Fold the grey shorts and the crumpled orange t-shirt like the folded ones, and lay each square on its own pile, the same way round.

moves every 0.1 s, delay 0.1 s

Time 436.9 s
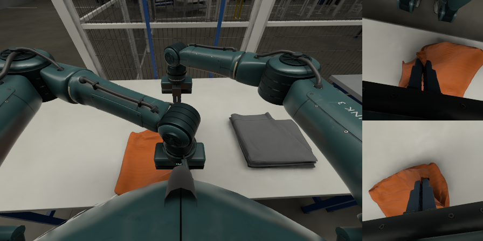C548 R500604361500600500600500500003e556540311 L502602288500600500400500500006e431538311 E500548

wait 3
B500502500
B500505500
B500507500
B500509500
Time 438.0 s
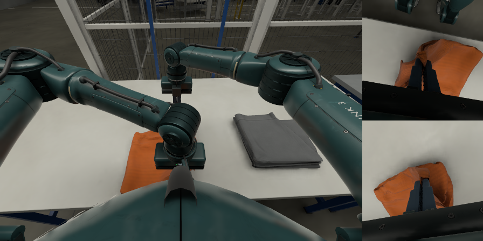C548 R500604361500600500600500500003e556541311 L502602288500600500400500500006e431538311 E500548

B501522500
B501524500
B501526500
B500527500
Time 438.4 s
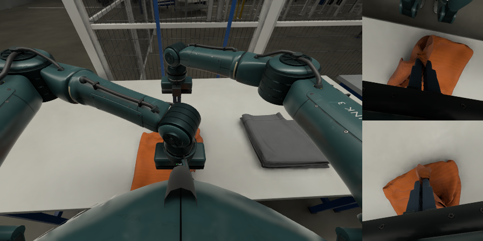C548 R500604361500600500600500500003e556541311 L502602288500600500400500500006e432538311 E500548

B500529500
B501531500
B501533500
B501534501
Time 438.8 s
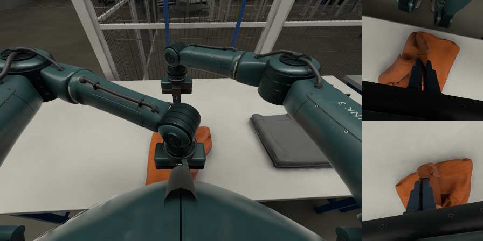C548 R500604361500600500600500500003e556541312 L502602289500600500400500500006e431538311 E500548

B501535501
B501537500
B501538500
B501538500
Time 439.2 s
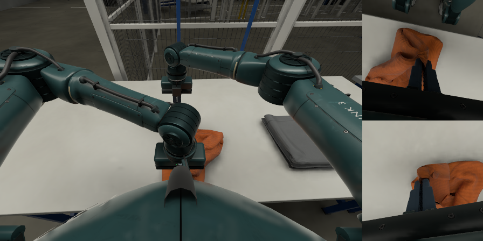C548 R500604361500600500600500500003e554541312 L502602288500600500400500500006e429538311 E500548

B501538500
B501539500
B501540500
B501540500
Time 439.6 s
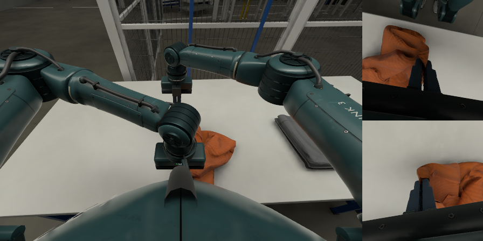C548 R500604361500600500600500500003e556541311 L502602288500600500400500500006e431538311 E500548

B501539500
B501539500
B501538500
B501537500
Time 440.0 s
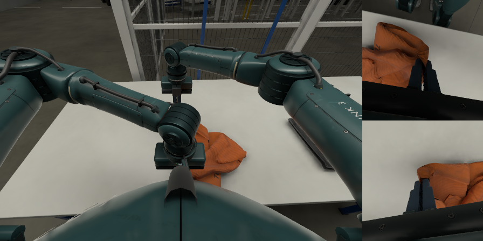C548 R500604361500600500600500500003e556541311 L502602288500600500400500500006e431538311 E500548

B501537500
B501536500
B501535500
B501533501
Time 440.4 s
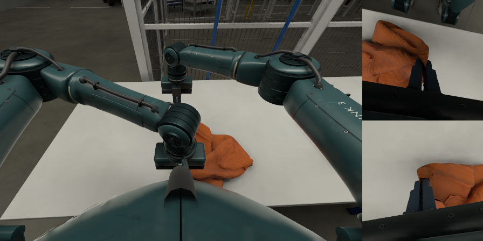C548 R500604361500600500600500500003e556541311 L502602288500600500400500500006e432538311 E500548

B501531501
B501530500
B501529500
B501527500
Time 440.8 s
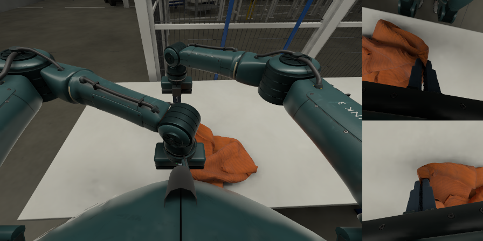C548 R500604361500600500600500500003e556541311 L502602288500600500400500500006e432538311 E500548

B501525500
B501522500
B500520500
B500518500
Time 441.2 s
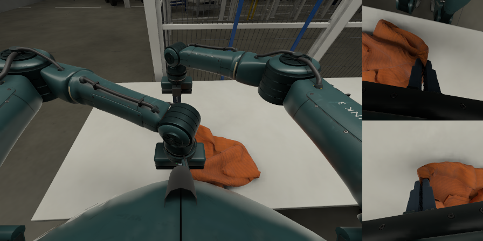C548 R500604361500600500600500500003e556541311 L502602288500600500400500500006e432538311 E500548

B500516500
B501513500
B501510500
B500508500
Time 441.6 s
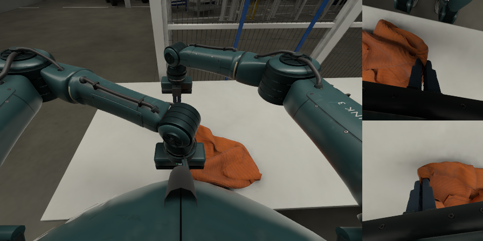C548 R500604361500600500600500500003e556541312 L502602288500600500400500500006e432538311 E500548

B500506500
hold
hold
hold
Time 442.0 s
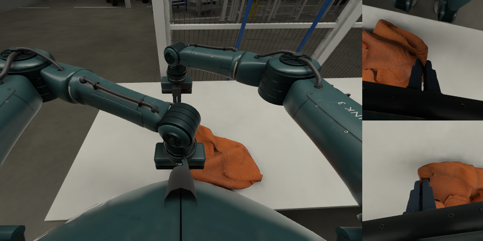C548 R500604361500600500600500500003e556541312 L502602288500600500400500500006e432538311 E500548

hold
hold
hold
hold
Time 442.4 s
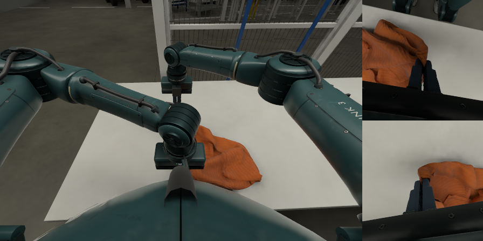C548 R500604361500600500600500500003e556541311 L502602288500600500400500500006e432538311 E500548

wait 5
R498505500 L498504500
R496509499 L496508499
R494512499 L494510499
R494513499 L494511499
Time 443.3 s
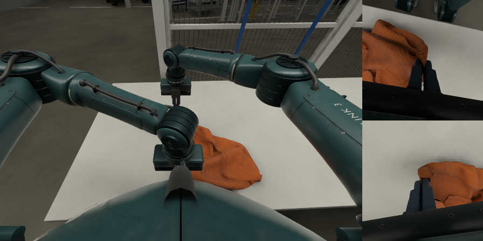C548 R499607361500600500600500500003e555542311 L501605288500600500400500500006e431539311 E500548

R494515499 L494512498
R494516499 L494513498
R494517499 L494514499
R494518499 L493515499
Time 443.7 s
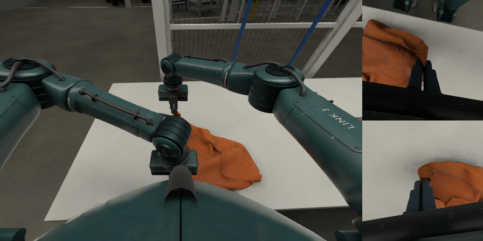C548 R496612360500600500600500500003e552546311 L499610288500600500400500500006e429542311 E500548

R494519499 L493515499
R494520499 L493516499
R495520499 L494516499500501499500
R495519499 L495515499
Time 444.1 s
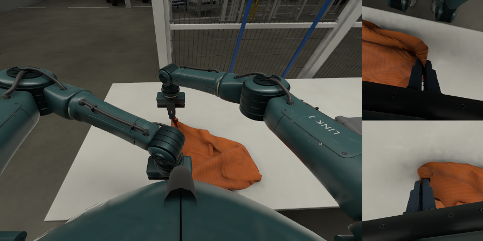C548 R494621360500600500600500500003e548551310 L496617287500600500400500500006e426546310 E500548

R495519499 L495514499500500500500
R496517499 L495513499
R497515499 L496511499
R497514499 L497510499
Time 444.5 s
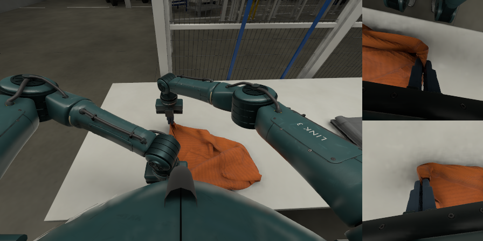C548 R492629359500600500600500500003e543556308 L493623287500600500400500501006e424550309 E500548

R497513499 L497509499
R498511499 L498508500
R499506499 L499505500
R500502500
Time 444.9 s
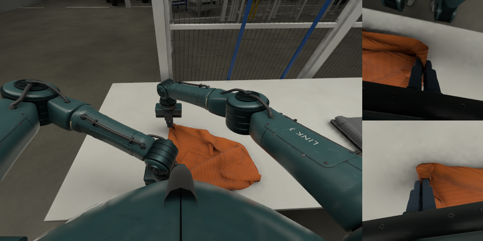C548 R491635359500600500600500500003e540559307 L492627287500600500400500501006e423552308 E500548

hold
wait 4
L501500499500500500509
L503499497e505497502
L505499497500500500509
